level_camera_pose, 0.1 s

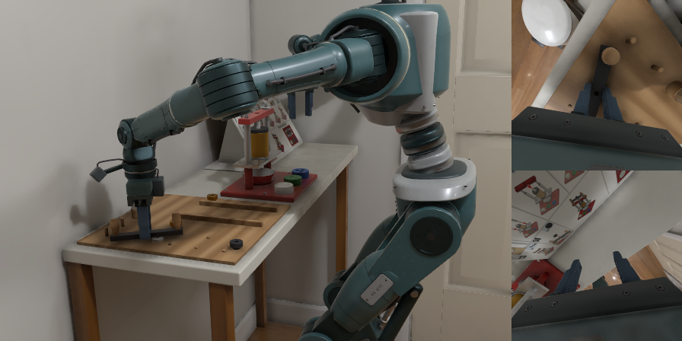R 130 303 1795, 0 100 0, 76 0 65, 59. L -244 430 1143, 0 100 0, -8 0 100, 22. Base. Camera 455, -1 26 97, 100 3 0
R533576699500600500576500565059 L439608536500600500492500600022 B500500500

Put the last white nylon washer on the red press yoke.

L439606536500600500490500600000
